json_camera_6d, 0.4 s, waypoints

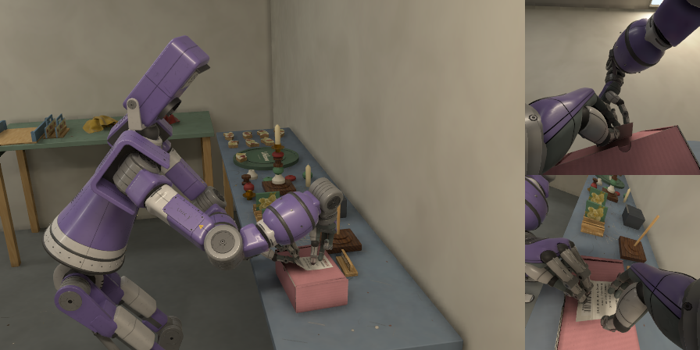R 149 231 1467, -15 98 13, 29 -8 95, 43, tips 15 19 124, 24 76 126, 6 77 127, -10 41 66. L 89 233 1476, 84 49 -25, -44 87 22, 0, tips 15 -41 123, 23 -53 125, 7 -51 124, -10 -43 56. Base. Camera 1624, -3 -94 -34
{"right": {"position": [0.149, 0.231, 1.467], "rotation": [-0.947, -0.175, 0.270, 0.286, -0.079, 0.955], "gripper": 0.043, "thumb": [0.015, 0.019, 0.124], "index": [0.024, 0.076, 0.126], "middle": [0.006, 0.077, 0.127], "ring": [-0.010, 0.041, 0.066]}, "left": {"position": [0.089, 0.233, 1.476], "rotation": [-0.327, 0.078, -0.942, -0.441, 0.869, 0.225], "gripper": 0.000, "thumb": [0.015, -0.041, 0.123], "index": [0.023, -0.053, 0.125], "middle": [0.007, -0.051, 0.124], "ring": [-0.010, -0.043, 0.056]}, "base": [0.000, 0.000, 0.000]}

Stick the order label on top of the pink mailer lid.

{"right": {"position": [0.132, 0.242, 1.466], "rotation": [-0.947, -0.177, 0.270, 0.287, -0.079, 0.955], "gripper": 0.041, "thumb": [0.015, 0.019, 0.124], "index": [0.024, 0.075, 0.126], "middle": [0.007, 0.074, 0.125], "ring": [-0.010, 0.041, 0.066]}, "left": {"position": [0.089, 0.233, 1.476], "rotation": [-0.326, 0.078, -0.942, -0.441, 0.869, 0.225], "gripper": 0.000, "thumb": [0.016, -0.051, 0.120], "index": [0.022, -0.048, 0.123], "middle": [0.006, -0.045, 0.120], "ring": [-0.010, -0.043, 0.056]}, "base": [0.000, 0.000, 0.000]}
